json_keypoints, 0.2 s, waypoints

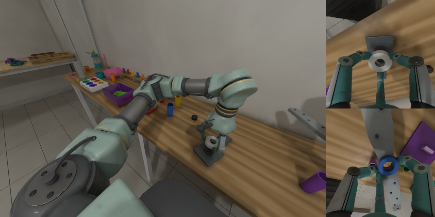R 553 -237 1021, 9 -7 -99, -14 -99 5, 27, tips 0 -11 143, 43 23 147, -5 0 141. L 430 84 942, 0 0 -100, -11 99 0, 48, tips 0 30 146, 28 -17 146, -30 -17 146. Base. Camera 93 55 1313, 61 51 -60, 64 -77 0
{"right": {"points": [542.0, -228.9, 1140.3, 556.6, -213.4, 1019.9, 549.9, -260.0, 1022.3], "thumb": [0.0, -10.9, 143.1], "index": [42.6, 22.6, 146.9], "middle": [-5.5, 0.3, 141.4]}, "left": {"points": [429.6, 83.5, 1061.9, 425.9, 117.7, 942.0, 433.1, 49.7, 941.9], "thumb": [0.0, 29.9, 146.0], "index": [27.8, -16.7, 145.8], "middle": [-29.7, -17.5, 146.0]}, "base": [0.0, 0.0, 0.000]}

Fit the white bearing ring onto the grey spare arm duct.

{"right": {"points": [541.7, -227.5, 1141.0, 555.4, -219.8, 1021.0, 550.8, -251.6, 1022.7], "thumb": [0.0, 3.6, 134.4], "index": [7.0, -1.7, 133.7], "middle": [11.5, -1.8, 131.2]}, "left": {"points": [429.3, 83.5, 1048.7, 427.1, 110.9, 928.8, 432.8, 56.9, 928.6], "thumb": [0.0, 14.1, 139.7], "index": [6.8, -6.7, 136.8], "middle": [-9.6, -5.8, 137.6]}, "base": [0.0, -0.2, 0.000]}
